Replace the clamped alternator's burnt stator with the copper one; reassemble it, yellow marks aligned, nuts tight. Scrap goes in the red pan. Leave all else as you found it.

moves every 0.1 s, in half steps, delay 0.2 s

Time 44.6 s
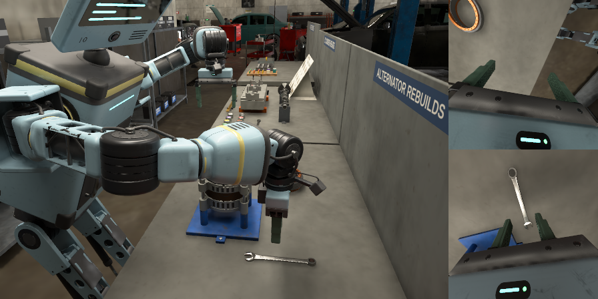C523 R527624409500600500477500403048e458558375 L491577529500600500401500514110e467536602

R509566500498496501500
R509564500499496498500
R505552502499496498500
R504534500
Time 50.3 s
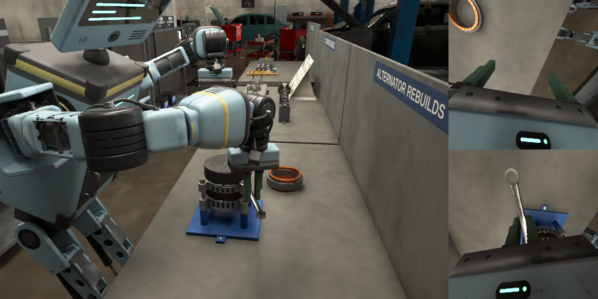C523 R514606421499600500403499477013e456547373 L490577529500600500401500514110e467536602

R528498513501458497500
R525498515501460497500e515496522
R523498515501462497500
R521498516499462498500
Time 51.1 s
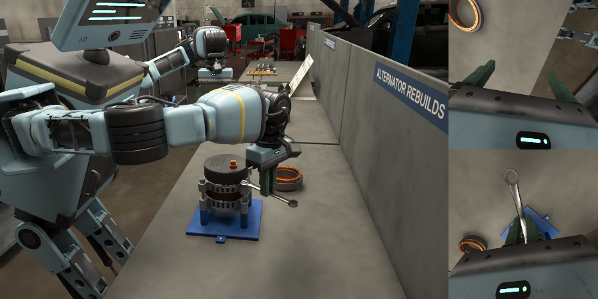C523 R524606427500600500432500427013e462548382 L491578529500600500401500513110e467536602

R504500503501494497500
R500500500
hold
hold
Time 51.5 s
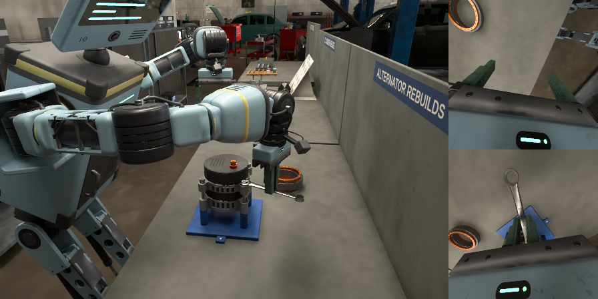C523 R526606429501600501442501419013e463548383 L491577529500600500401500514110e467536602

R499500498499504503500
R500500496501506502500
R511498490500504500500
R526494490
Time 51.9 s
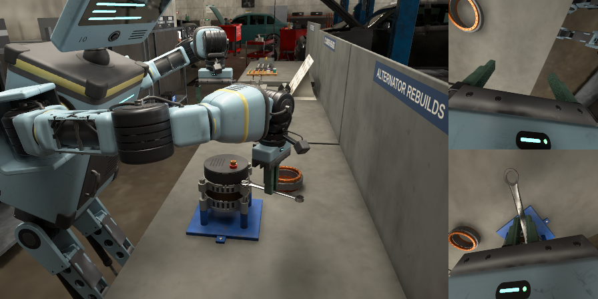C523 R526606429500600500440500420013e463549383 L491577529500600500401500514110e467536602

R538482500
R544472517
R545476551e530486575
R540488583
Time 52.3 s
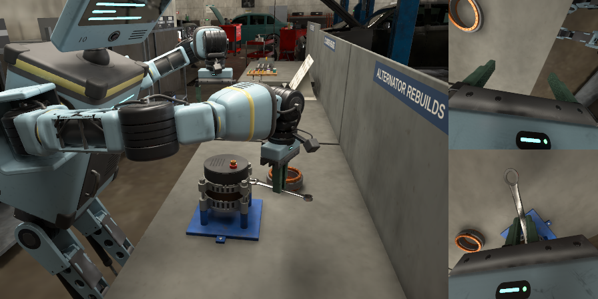C523 R533603429500600500440500420013e466548390 L491577529500600500401500514110e467536602

R524496600
R504502596
R488504572
R478504546
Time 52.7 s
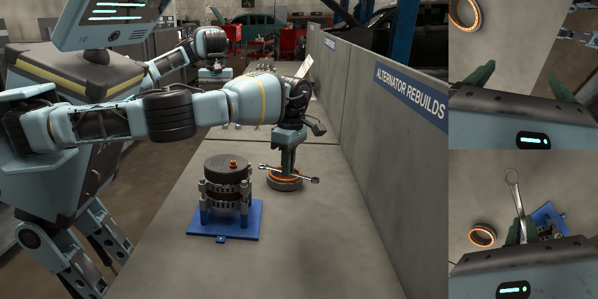C523 R538602448500600500440500420013e472548408 L491578529500600500401500513110e467536602

R484504521
hold
R500500500
hold
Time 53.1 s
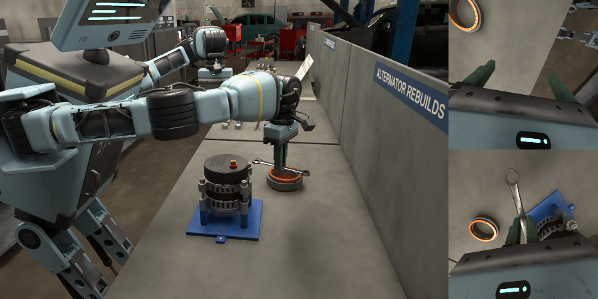C523 R535602454500600500440500420013e472548409 L491577529500600500401500514110e467536602

hold
R497512504500498500500
R494524505
R489520505e497502490
R487508504e497494490
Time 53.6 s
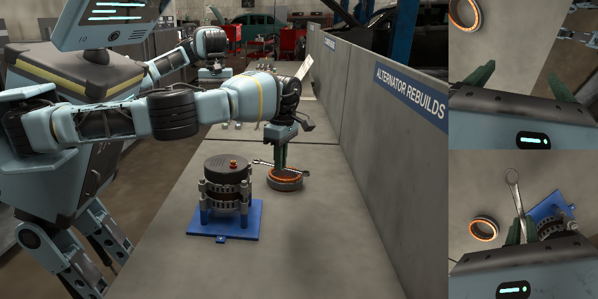C523 R534605455500600500440500420013e472549409 L491577529500600500401500514110e467536602

R492502506500496500500
R499500512500490500500
R505502520501478502500
R505500524500470500500
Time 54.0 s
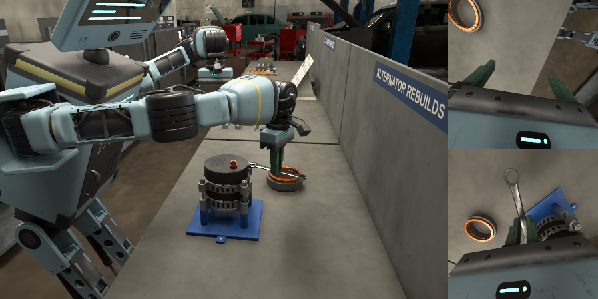C523 R533606456500600500443500418013e472549409 L491577529500600500401500513110e467536602

R501500520500476500500
R494498514500484500500
R490498507
R489498505502496499500
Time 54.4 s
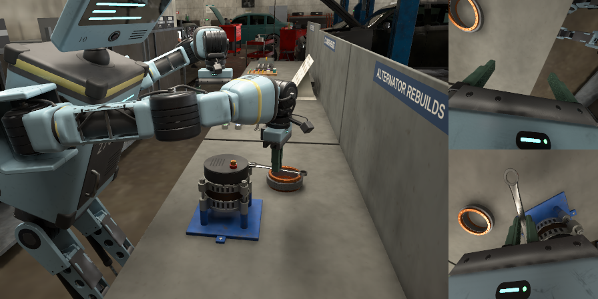C523 R533606460500600500458500409013e473550412 L491578529500600500401500513110e467536602

R496500511502484499500
R504500518500470500500
R506500526500462500500
R506500530500458500500
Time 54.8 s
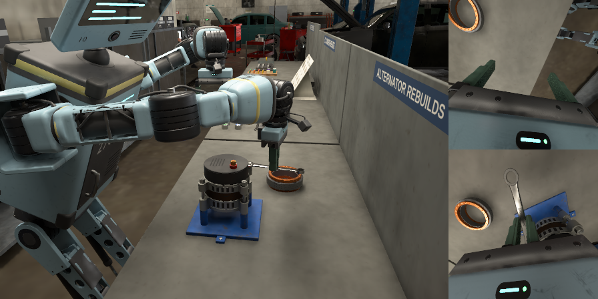C523 R532606462500600500468500405013e473550413 L491577529500600500401500514110e467536602

R504500531500456500500
R501500530502456499500e502496523
R499500530502458499500
R498500528500460500500
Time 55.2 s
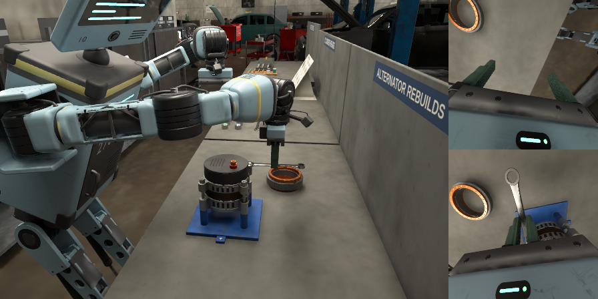C523 R533606467499600500493500400013e474550418 L491577529500600500401500514110e467536602

R495500527500462500500
R494500525500464500500
R492500524500464500500
R493500521502466499500
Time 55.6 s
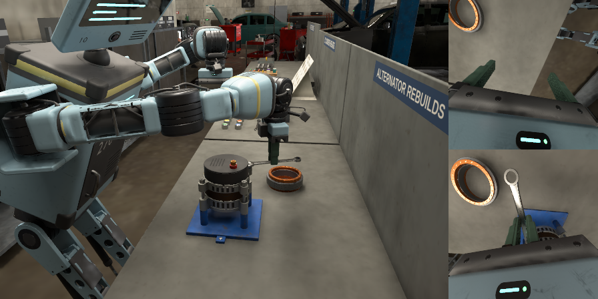C523 R532606472500600500522500402013e474551423 L491577529500600500401500513110e467536602

R495500513502478499500
hold
hold
hold
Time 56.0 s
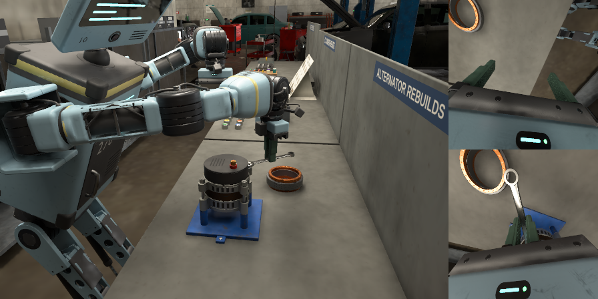C523 R531606476500600501541501409013e474551424 L491577529500600500401500514110e467536602

R500500500
hold
R501500497500504500500
R503498496500508500500
R513498505
R522494518500500500500
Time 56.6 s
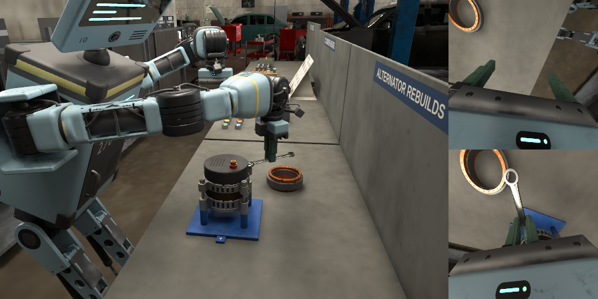C523 R532606476500600501538501408013e474551424 L491577529500600500401500514110e467536602

R512484534497490499500
R491474545499478498500
R456478557499460498500e498482510
R430488565500446500500e497480495
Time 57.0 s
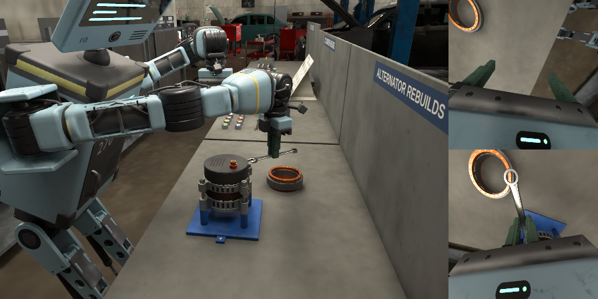C523 R533603482500600500545500411013e473550433 L491578529500600500401500513110e467536602

R413496563500442500500
R406498553501442502500
R399502538499440503500
R395500527499440503500e500494473
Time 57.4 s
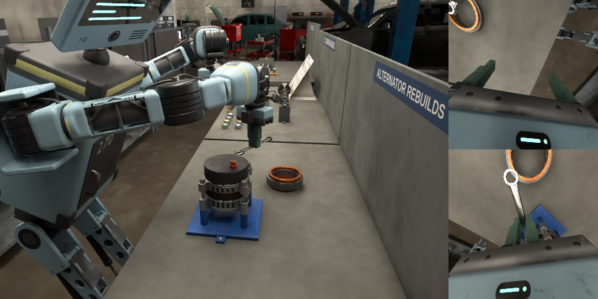C523 R516601495501600500578500437013e473547430 L491577529500600500401500513110e467536602

R401502511500442500500e499490467
R408504498500448500500e499492467
R427504491499460503500
R451504491499472503500
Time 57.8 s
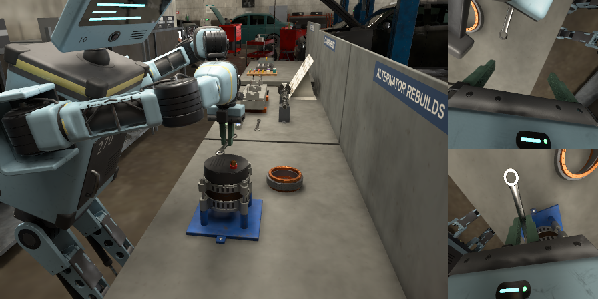C523 R494602498501600500597499475013e473546424 L491577529500600500401500514110e467536602

R477502493501486502500
R492502497
hold
hold
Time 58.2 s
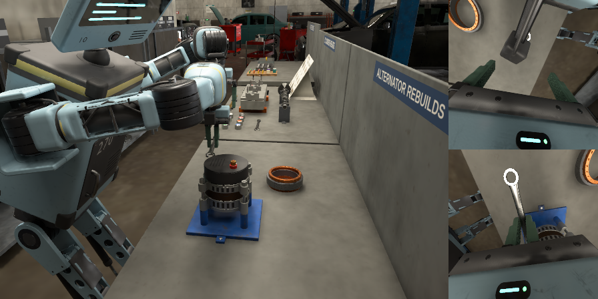C523 R487602497500600501599500488013e473546421 L491577529500600500401500513110e467536602

hold
R499512498
R499524494
R501520488497502499500
R505508487
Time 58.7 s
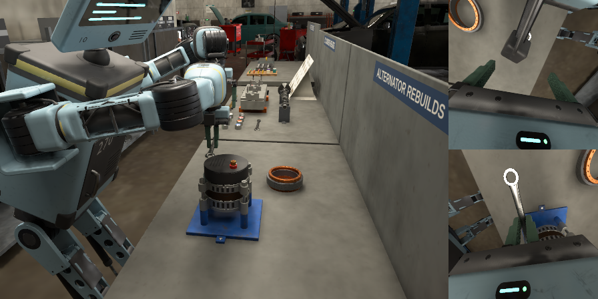C523 R487605496500600500599500488013e473548420 L491577529500600500401500514110e467536602

R497502490500496500500
R490502494500490500500
R482500495500480500500
R477500493500472500500
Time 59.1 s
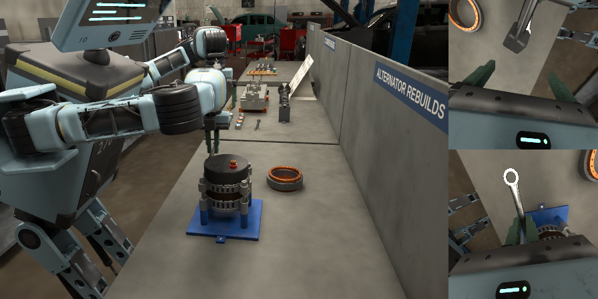C523 R487606494500600500600500491013e473548418 L491577529500600500401500514110e467536602

R480500490500474500500
R489500487499484503500
R498498487499494503500
R501500488498496501500
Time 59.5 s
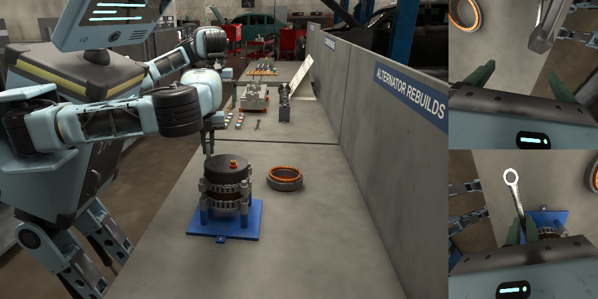C523 R483606493501600500600499509013e473549416 L491577529500600500401500514110e467536602

R491500491500486500500
R481500494500472500500e498496492
R474500493498464501500e498494492
R471500492498458501500
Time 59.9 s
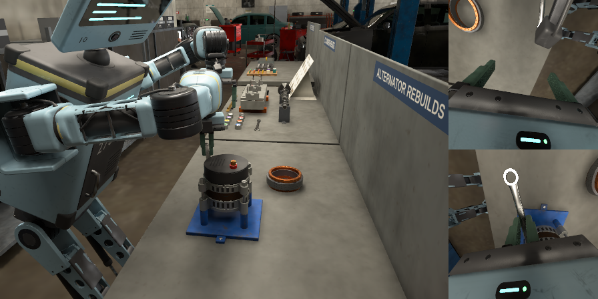C523 R483606491501600500599499516013e473549414 L491578529500600500401500514110e467536602

R471500490499456503500
R472500487499458503500
R473500486499458503500
R475500485498460501500
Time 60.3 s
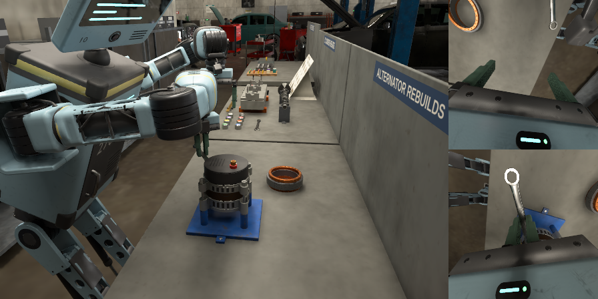C523 R478606489501600500590499543013e473549412 L491578529500600500401500514110e467536602

R479500484498462501500
R481500483498462501500
R482500482499464503500e497498484
R485498483499468503500e497496484
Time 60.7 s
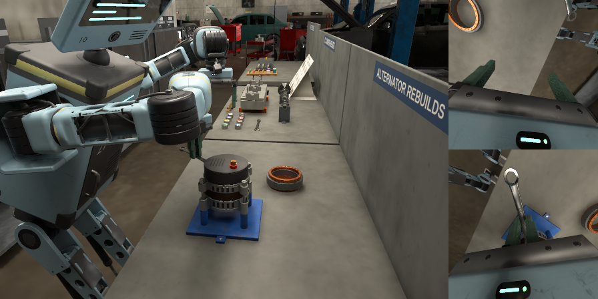C523 R473606486501600500574500567013e472550408 L491577529500600500401500514110e467536602

R490500489498480501500
hold
R500500500500500500500
hold
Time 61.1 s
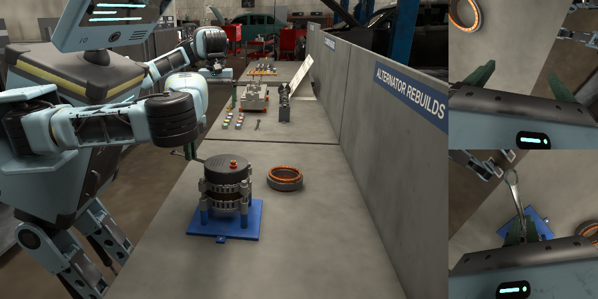C523 R470606483500600499559500581013e472550406 L491577529500600500401500513110e467536602

hold
R501498502500504500500
R500498504500506500500
R488498508
R474496510
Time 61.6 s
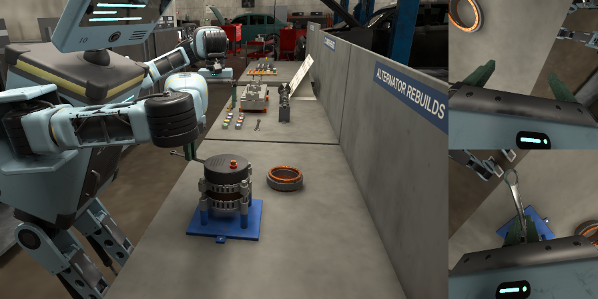C523 R470606483500600500561500579013e472550407 L491577529500600500401500513110e467536602

R461482501
R454472482
R455478449500498500500
R460490417
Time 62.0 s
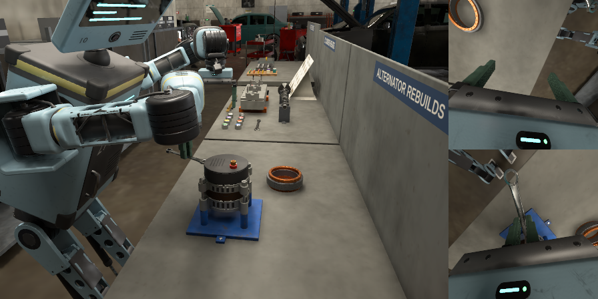C523 R464604484500600500561500579013e472547407 L491578529500600500401500514110e467536602

R474498401e465498401
R495502402500498500500e458504400
R513504427e463508420
R521506452e475510452
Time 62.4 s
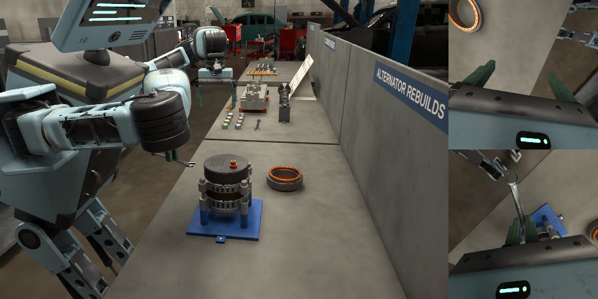C523 R457601466501600500561499580013e465547387 L491577529500600500401500514110e467536602

R515502477498500501500
R505502493
hold
hold
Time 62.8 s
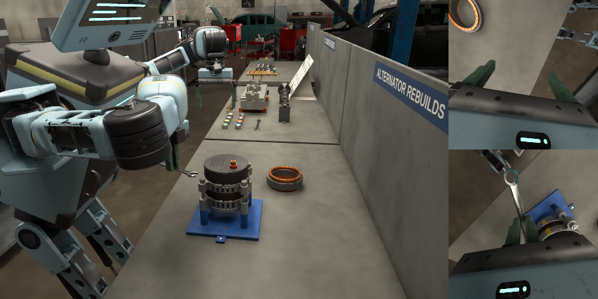C523 R460602457500600500560500580013e461549380 L491577529500600500401500513110e467536602

hold
R513512498
R522524494
R514520491500498500500
R503506488502492499500
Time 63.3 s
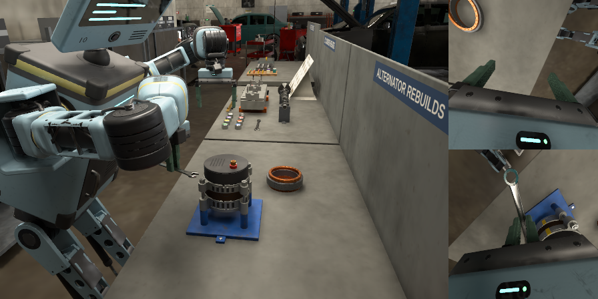C523 R462604457500600500560500580013e461551380 L491577529500600500401500513110e467536602

R497500484502480499500
R494500478500470500500
R498500479498474501500
R506498484498484501500
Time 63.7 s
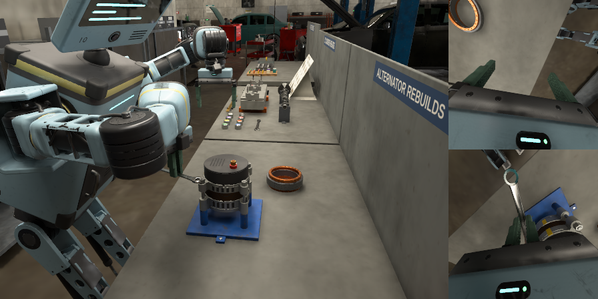C523 R462606454500600501551499586013e459552376 L491577529500600500401500514110e467536602

R510498493
R511498495500496500500
R504500489500484500500
R496500482500472500500
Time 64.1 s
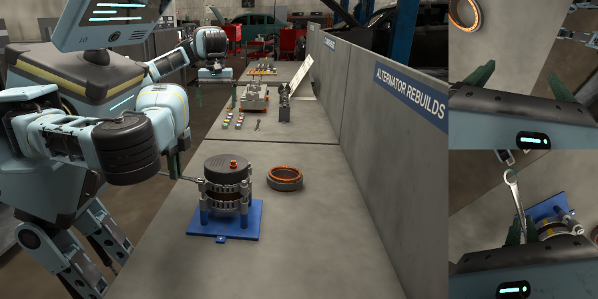C523 R464606452500600500542500591013e458553374 L491577529500600500401500513110e467536602

R495500476497464499500e484496477
R495500471497458499500
R496500469497458499500
R499500470497458499500
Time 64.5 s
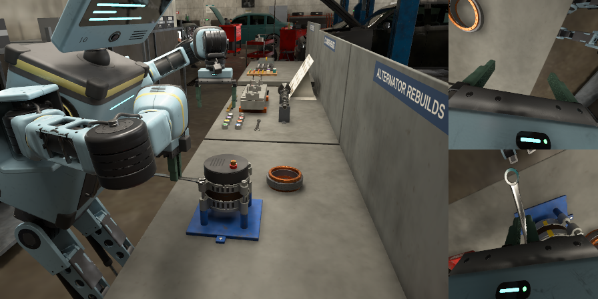C523 R463606449500600501523499597013e455553370 L491578529500600500401500514110e467536602

R501500470497458499500
R504500471497460499500
R505500473497462499500
R506500475500464500500
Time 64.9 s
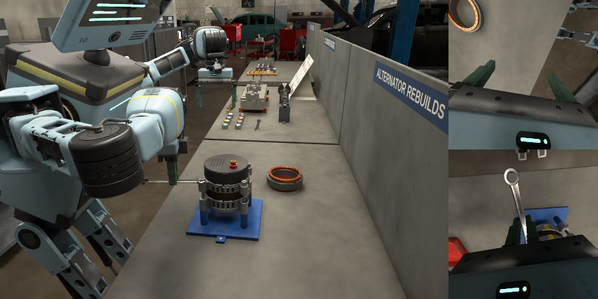C523 R463606443500600500493500600013e450554366 L491577529500600500401500514110e467536602

R508500476500464500500
R508500476500466500500e481498483
R506500486497480499500
hold
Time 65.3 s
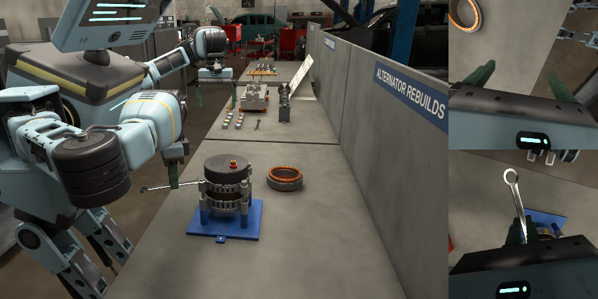C523 R464606437500600501465499594013e446555361 L491577529500600500401500514110e467536602

hold
hold
R498500501500504500500
R496498502500506500500
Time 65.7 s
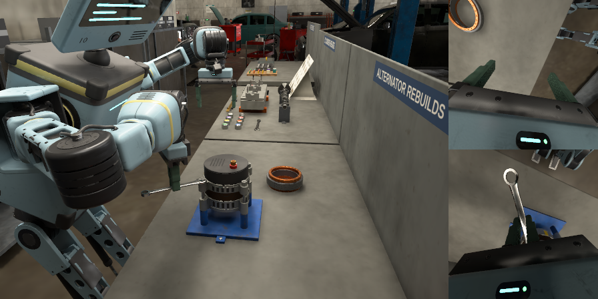C523 R464606436500600500460500592013e446555362 L491577529500600500401500513110e467536602

R485496492
R472492480500502500500
R458478465502506499500
R457468457500516500500
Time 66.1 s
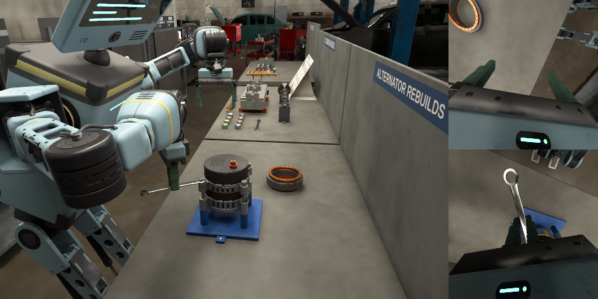C523 R462606435500600499462501593013e444554360 L491578529500600500401500514110e468536602

R495476458501546502500
R542488462501578502500
R567494465501592502500e488492493
R571496468500592500500
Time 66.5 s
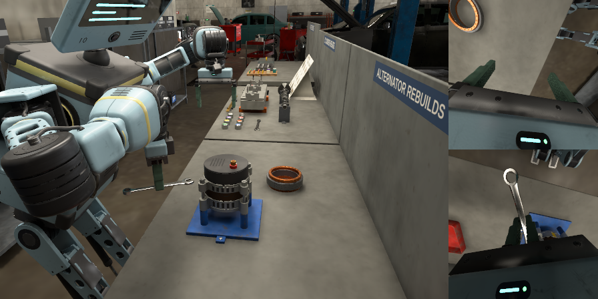C523 R460600426500600500496500600013e435553353 L491577529500600500401500514110e467536602

R570496470499592498500
R570500470499594498500
R569504473499594498500
R568510476500594500500e516500510
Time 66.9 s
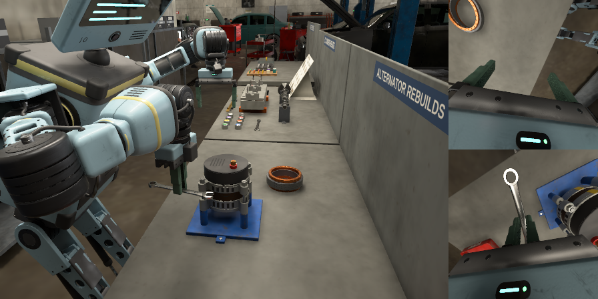C523 R474600420500600500554500584013e435552354 L491577529500600500401500513110e467536602

R568514480500594500500e520496513
R567516483499594498500e523502515
R565522486499594498500e528506520
R566526490502594499500e528504522
